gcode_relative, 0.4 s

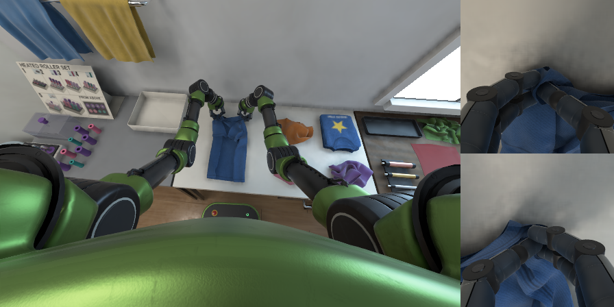R 685 -58 819, 7 0 -100, -20 -98 -2, 0, tips 0 -4 143, 12 0 144, -12 6 147. L 683 111 826, 1 0 -100, 21 -98 0, 0, tips 0 8 146, 12 -5 147, -12 -4 148. Base. Head 3 66. Camera 96 3 1600, 40 2 -91, 5 -100 0

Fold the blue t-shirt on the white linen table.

T1 G91 G1 X1.0 Y-0.2 Z-4.4 A-0.4 B0.6 C-0.1 S0.0
T2 G91 G1 X1.4 Y-0.3 Z-4.6 A0.0 B0.3 C0.0 S0.0
